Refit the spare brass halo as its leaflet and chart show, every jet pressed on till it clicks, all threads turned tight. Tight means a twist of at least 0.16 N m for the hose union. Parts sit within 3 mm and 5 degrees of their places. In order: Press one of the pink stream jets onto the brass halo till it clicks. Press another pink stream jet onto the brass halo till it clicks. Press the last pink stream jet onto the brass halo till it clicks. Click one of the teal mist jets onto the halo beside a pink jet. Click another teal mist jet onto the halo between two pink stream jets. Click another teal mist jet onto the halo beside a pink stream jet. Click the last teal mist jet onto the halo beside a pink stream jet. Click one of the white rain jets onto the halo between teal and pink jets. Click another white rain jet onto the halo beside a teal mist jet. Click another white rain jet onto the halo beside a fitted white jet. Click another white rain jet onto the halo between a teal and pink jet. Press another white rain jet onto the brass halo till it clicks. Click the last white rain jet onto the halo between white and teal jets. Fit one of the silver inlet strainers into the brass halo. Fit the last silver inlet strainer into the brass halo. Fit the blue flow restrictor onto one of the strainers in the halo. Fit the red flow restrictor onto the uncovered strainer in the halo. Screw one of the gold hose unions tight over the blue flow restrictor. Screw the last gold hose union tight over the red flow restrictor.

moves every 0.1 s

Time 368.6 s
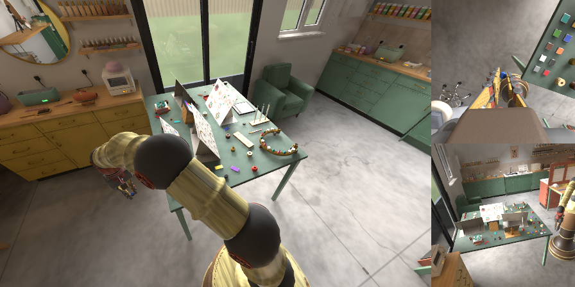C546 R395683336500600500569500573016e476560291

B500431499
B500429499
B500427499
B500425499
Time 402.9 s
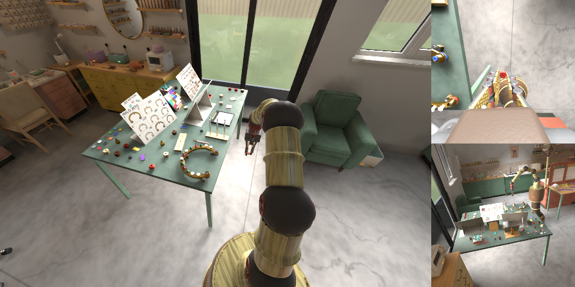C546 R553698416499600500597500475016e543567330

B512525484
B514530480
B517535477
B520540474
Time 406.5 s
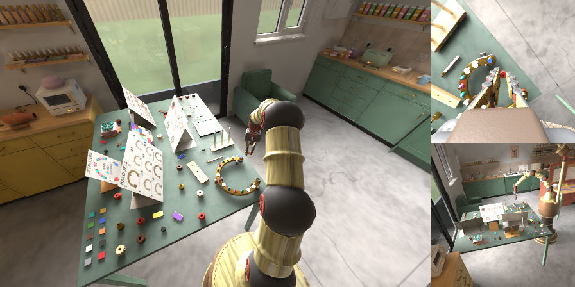C546 R554698416500600500597500475016e544567330

hold
hold
hold
R504499487500501500500
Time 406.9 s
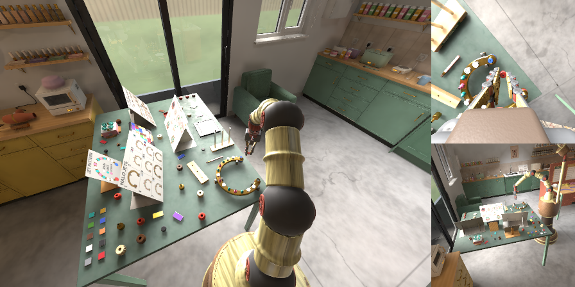C546 R554698416500600500597500475016e544567330

R508501475500502500500
R513501462500504500500
R515501455500504500500
R517502452500504500500
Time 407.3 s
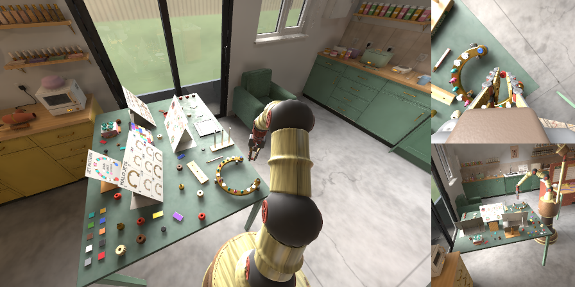C546 R558699404500600500596500471016e547561321

R517504451500505500500
R517504452499505500500
R515504455499504499500
R511507466499503499500
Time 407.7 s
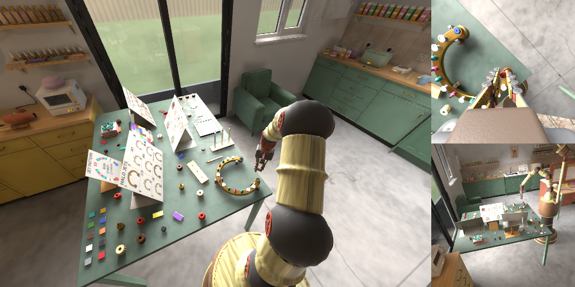C546 R565701383500600501593501464016e549556312

R507512479
R503514490499501500500
R500512497
R499507499
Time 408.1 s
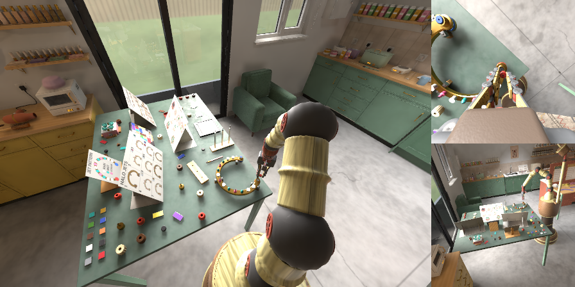C546 R567707378500600500593500462016e551557312

R499503498
R500501498
hold
hold
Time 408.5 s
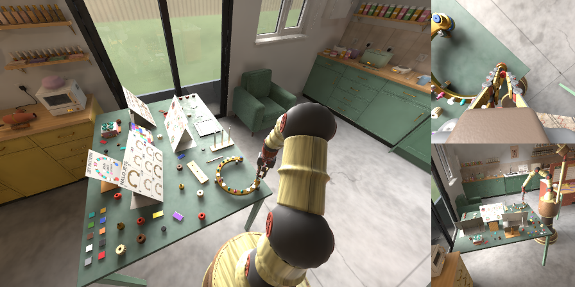C546 R568708378500600500593500463016e551558313

hold
hold
hold
R499498499
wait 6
R497507498
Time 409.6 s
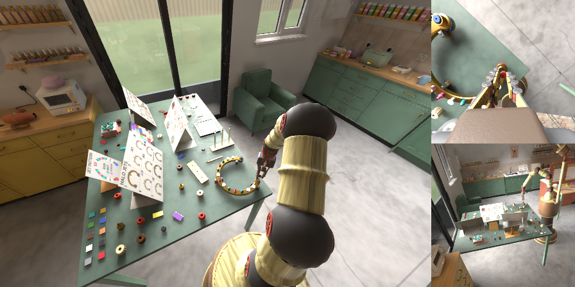C546 R567708378500600500593500463016e551558313

R495515497
R495517497
R497512498
R499507499
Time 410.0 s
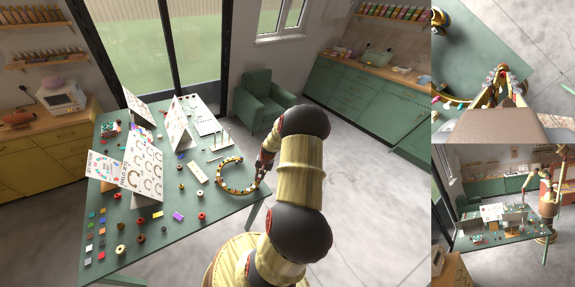C546 R566714377500600500593500462016e551561316

R499505498
R500504498
R500503499
R500501499
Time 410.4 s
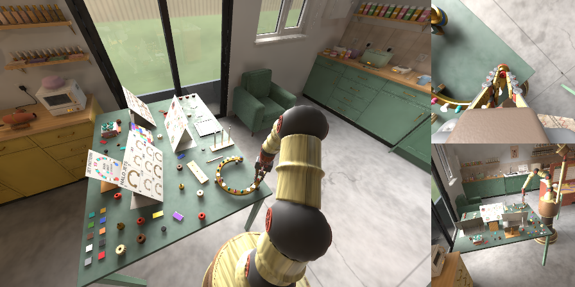C546 R566717377500600500593500462016e551563318

hold
hold
R499500499500500500511
hold
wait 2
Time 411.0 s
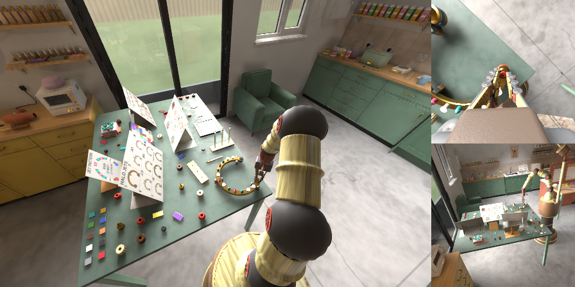C546 R566717377500600500593500462016e551563318

hold
hold
hold
hold
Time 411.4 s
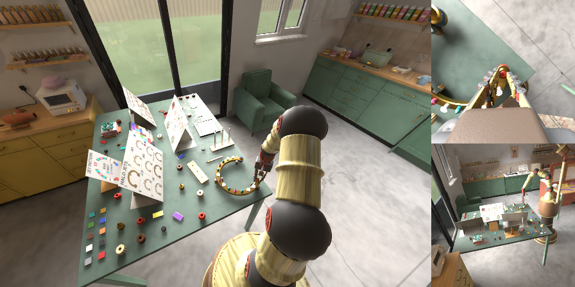C546 R566717377500600500593500462026e551563318

R500492499
R500479499
R497466499501498500517
R491458497500495500500
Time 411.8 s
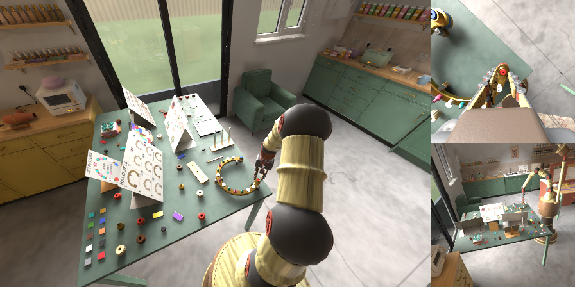C546 R566710377500600500593500463027e550559313

R481464497500491500500
R470481498500485500500
R463495498499481500500
R461500498499480500500
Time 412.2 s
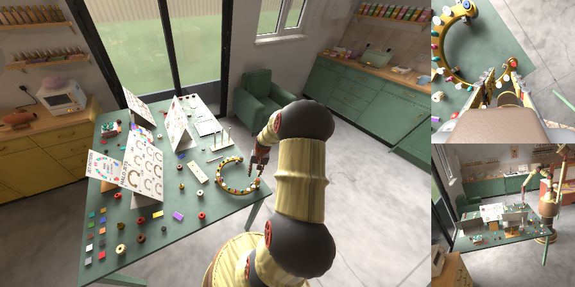C546 R555701377500600500598500482044e544553309

R461498498500480500500
R462498497500480501500
R462498496500480501500
R462499496500480501500
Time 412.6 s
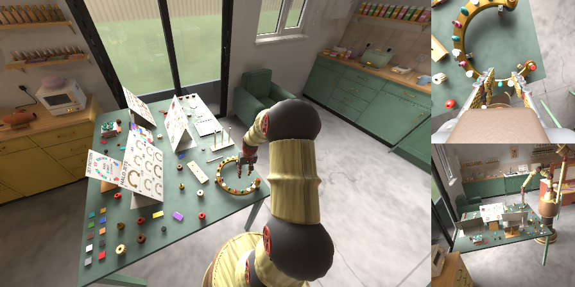C546 R541701376500600500600500508044e537553307

R461499497500481500500
R461498498500481500500
R462498498500480501500
R462498497500480501500
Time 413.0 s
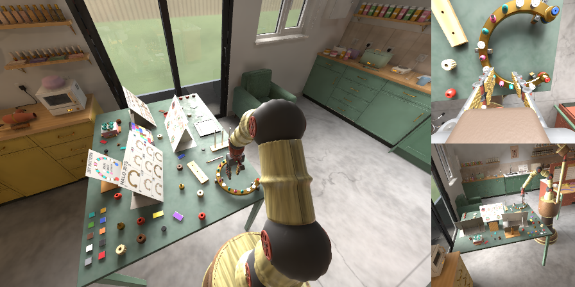C546 R523701376501600500592499539044e530553307

R462499497500480501500
R462499498500480501500
R463499498500480501500
R463498498500480501500
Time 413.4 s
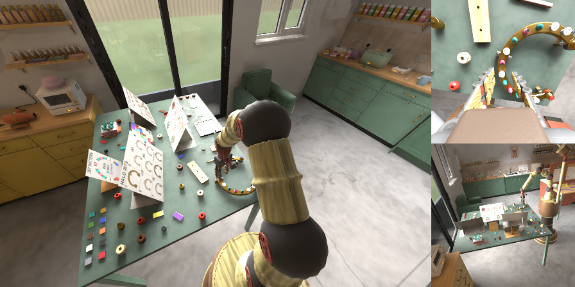C546 R507701375501600500576500565044e523553308

R462498497500480501500
R462498497500481501500
R463499497500481501500
R463498498500480501500
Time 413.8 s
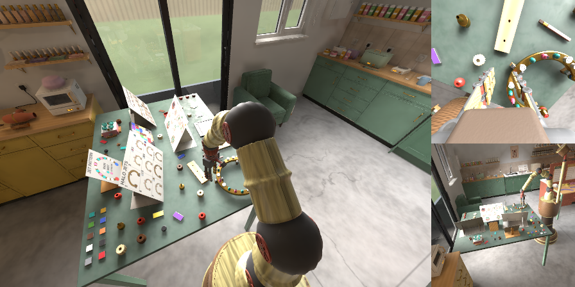C546 R491701374501600500555500584044e516555308

R463498498500480501500
R463499498500480501500
R463499498501480501500
R463498498500480500500
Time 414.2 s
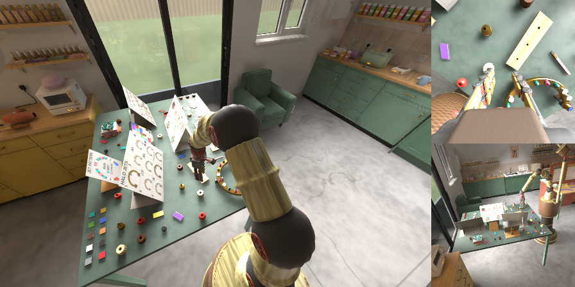C546 R475701374500600500528500596044e509556308

R463498498500481500500
R463498498500481501500
R464499497500480501500
R464498498500480501500
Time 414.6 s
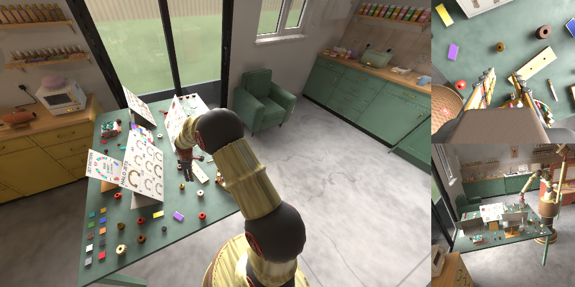C546 R459701373501600500500500600044e501559309

R464502498500481501500
R465508498500481501500
R474519498500485501500
R487531499
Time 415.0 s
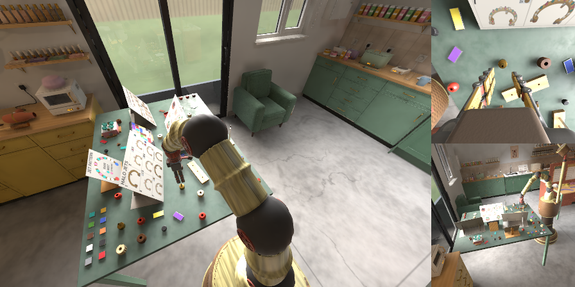C546 R446704373501600500475500597044e492565312

R498533499
R502525499
R502514500501500501500
R502508499
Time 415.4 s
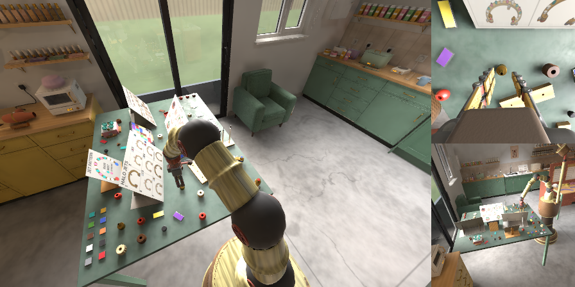C546 R444717372500600500472500596044e489571315

R502504499
hold
hold
hold
hold
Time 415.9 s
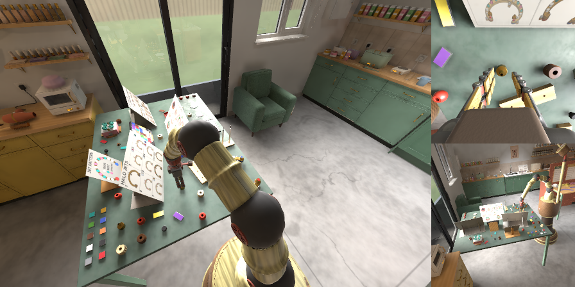C546 R444718373500600500472500596044e489572316

hold
R503498500
hold
hold
hold
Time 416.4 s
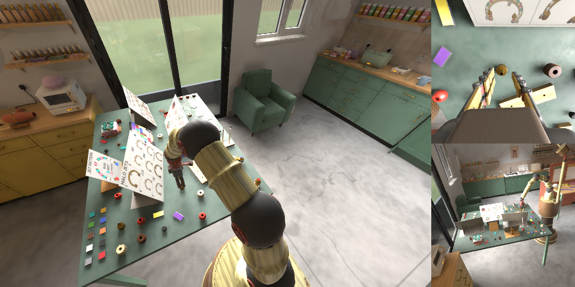C546 R444718373500600500472500596044e489572316

R501498499500495500500
R501498499500490500500
R501498499500487500500
R501498499500486500500
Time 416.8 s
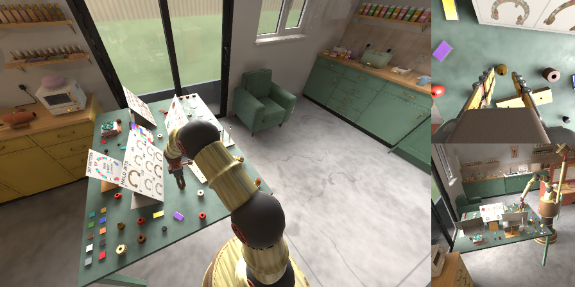C546 R444718373500600500461500592044e489572316

R502498499500485500500
R502498499500485500500
R502498499500485500500
R501498499500484500500
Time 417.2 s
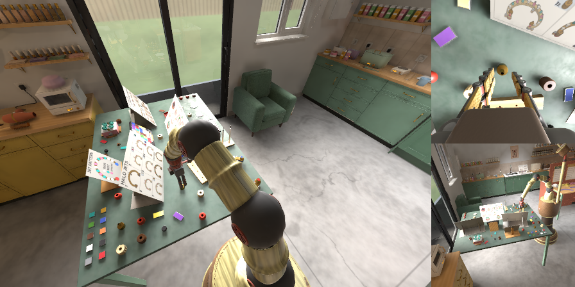C546 R445718372500600500442500581044e489572316

R501499499500484500500
R501499499500485500500
R501498499500485500500
R501498499500485500500
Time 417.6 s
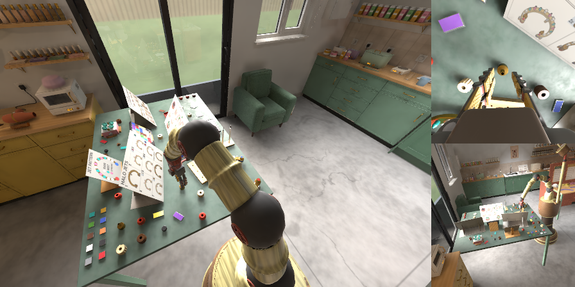C546 R444718372500600500427500568044e489572316

R502498499500485500500
R502498499500485500500
R502498500501485500500
R501498500501484500500
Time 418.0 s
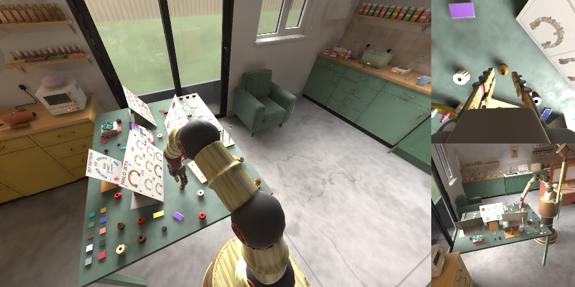C546 R445718372500600500412500548044e489571316

R501498499500484500500
R501498499500485500500
R502499499500485500500
R502498499500485500500
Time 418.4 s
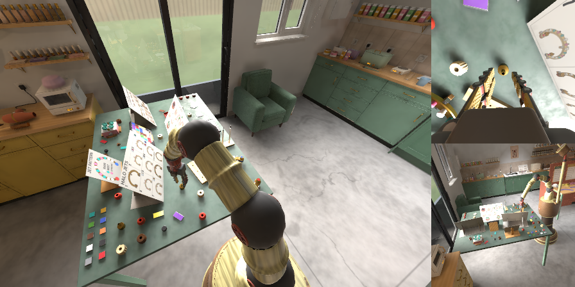C546 R445718372500600500404500526044e489571316

R501498499500485500500
R501498499500485501500
R501499499500485500500
R502498499500485500500
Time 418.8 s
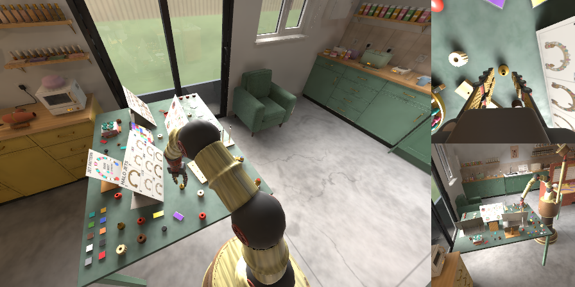C546 R445718372500600500400500504044e489571316

R501498499500486500500
R501498499500488500500
R501498499500491500500
R501498500500493500500
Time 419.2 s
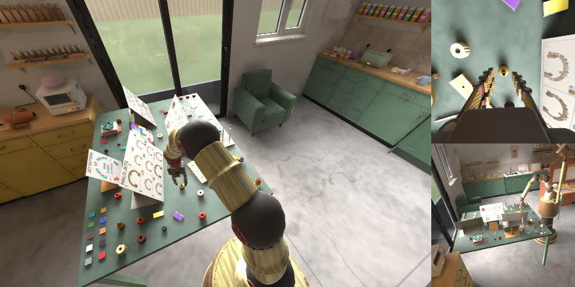C546 R445718372500600500401500487044e489571315

R502498500500496500500
R502499499500498500500
hold
R501498499
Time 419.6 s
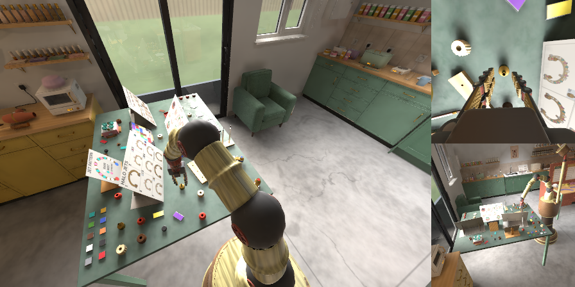C546 R445718372500600500402500482044e489571316

hold
hold
R501509500
R500520499
R500526498
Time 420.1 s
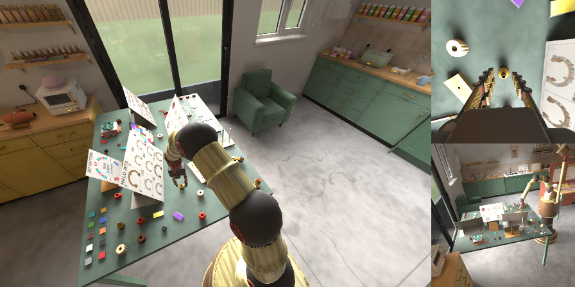C546 R444724372501600500402501482044e488574317

R500522499
R501514499
R501507499
R501501500
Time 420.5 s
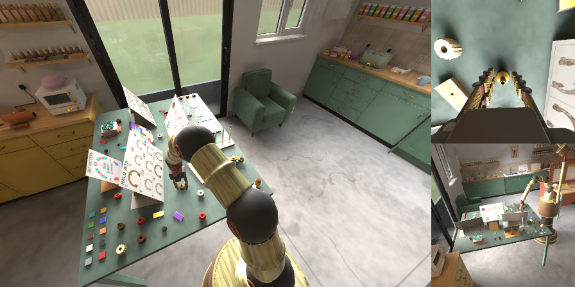C546 R444730371501600500402501482044e486579319

hold
hold
R501499499500500501460
R501499499500500501460
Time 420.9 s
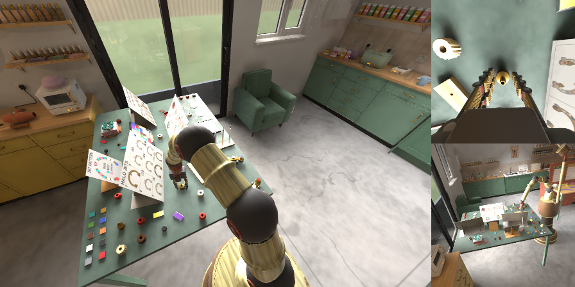C546 R444731372500600500402500482044e486579320

R502498499500500500460
hold
R501498500500500500460
R501499500500500500465
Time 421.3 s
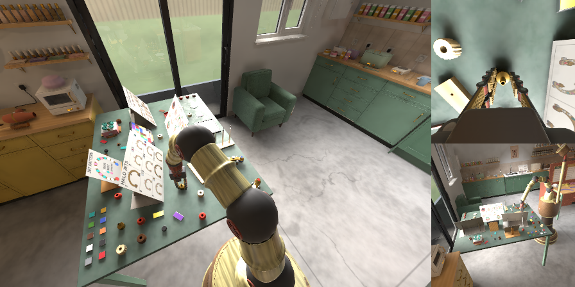C546 R444730372500600500402500482032e486579320

hold
R501499499
hold
hold
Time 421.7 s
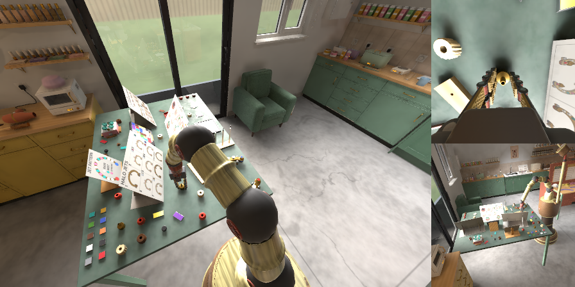C546 R444730372500600500402500482032e486579320

R501492499
R501481499
R501467500
R501457500
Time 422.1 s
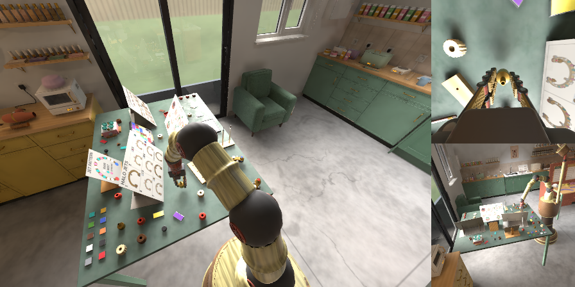C546 R444724371500600500402500482032e488574317

R504451501
R508448503500501500500
R519456509500504500500
R534471517499507500500
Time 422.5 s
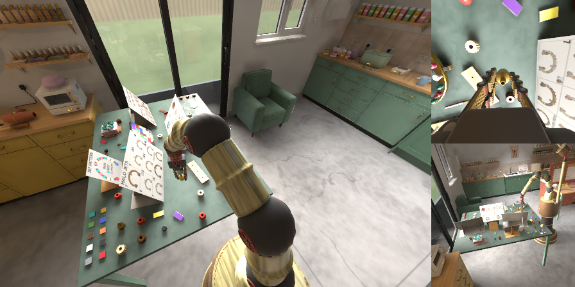C546 R447704373500600501401500485032e495563311

R547487523499509500500
R551495526500510500500
R551498526500510499500
R550498525500510499500
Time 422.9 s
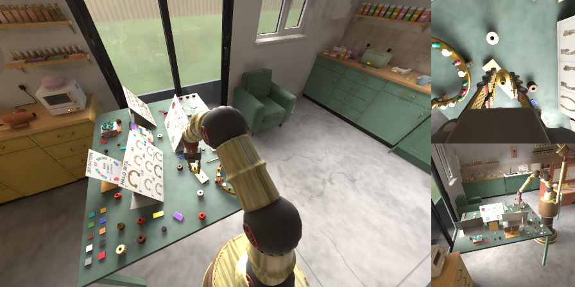C546 R469701385499600499400499500032e504561314

R550498525501510499500
R551499525501511499500
R551499526501511499500
R551499526500510500500
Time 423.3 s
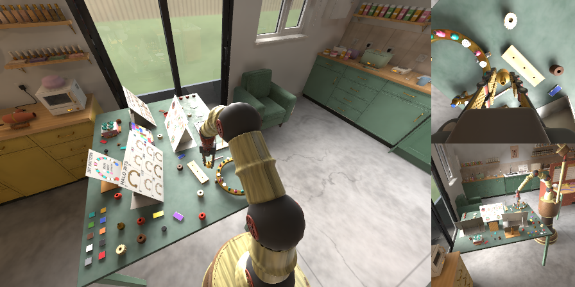C546 R490701396500600500401500516032e514562320

R550499526500510500500
R550498526501510499500
R550498525501510499500
R550498524500510499500
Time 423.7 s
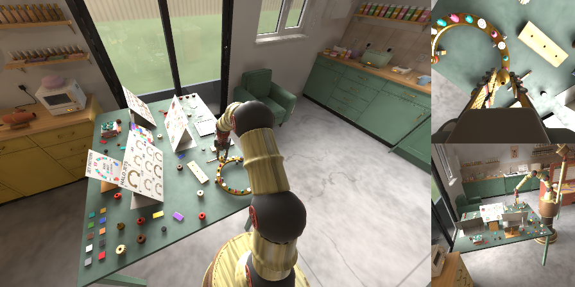C546 R511701406499600500405499530032e523564325

R550499524500511499500
R550499525501511499500
R549499525501510499500
R549498525501510499500
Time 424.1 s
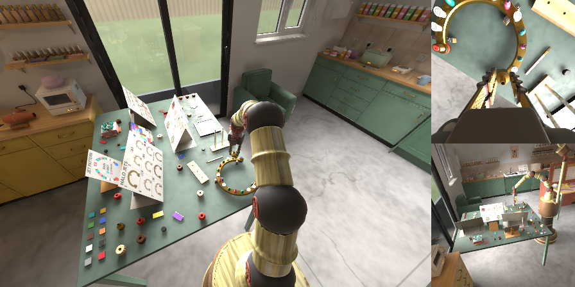C546 R529702416500600500410500543032e533569332

R544499522500509500500
R537500519501508500500
R525504512501505499500
R511507505
